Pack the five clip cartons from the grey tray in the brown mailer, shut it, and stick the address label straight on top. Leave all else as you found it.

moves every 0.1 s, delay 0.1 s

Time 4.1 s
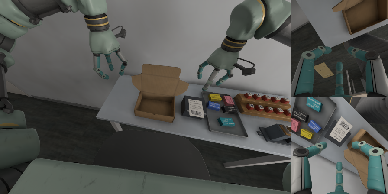C551 R572576329500600500401500511073t500455646i539522646m461522646e623534284 L468562329500600499599500489050t500533647i529484647m472484647e403520310 E506550

hold
hold
hold
hold
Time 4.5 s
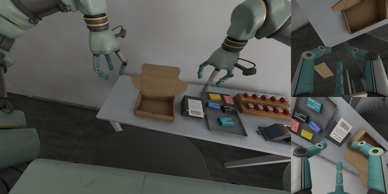C551 R572575329500600500401500511073t500455646i539522646m461522646e623534285 L468561330500600500599500489050t500533647i529484647m472484647e403521311 E506550

E494499
E473498
E443495
E416492
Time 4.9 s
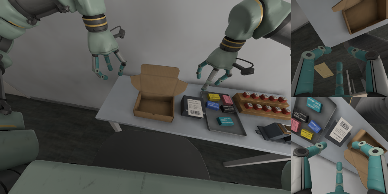C551 R567575332500600500400500506073t500455646i539522646m461522646e620534290 L463562328500600500600500494050t500533647i529484647m472484647e399521306 E503550

E405491
E417492
hold
hold
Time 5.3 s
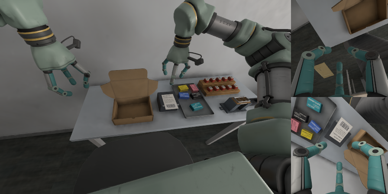C549 R526576348500600500404500471073t500455646i539522646m461522646e591535328 L431562308500600500596500529050t500533647i529484647m472484647e378521265 E483548

hold
hold
hold
hold
